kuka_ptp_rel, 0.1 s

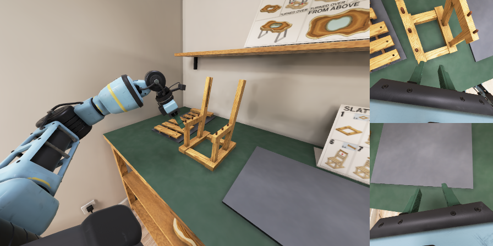R joints 104 57 -50 139 -108 96 57, 456 -214 150, 55 16 -82, 28 -96 -1, 52. L joints 130 72 -76 97 -82 85 -4, 551 415 190, 39 -23 -89, -51 -86 0, 36. Torso joints 343. Base. Head 43 26. Camera 202 63 434, 66 61 -44, 68 -73 0

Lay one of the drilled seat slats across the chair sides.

L: PTP_REL {A1 -1.25, A2 1.03, A3 0.10, A4 -0.28, A5 1.63, A6 -0.61, A7 -4.80}
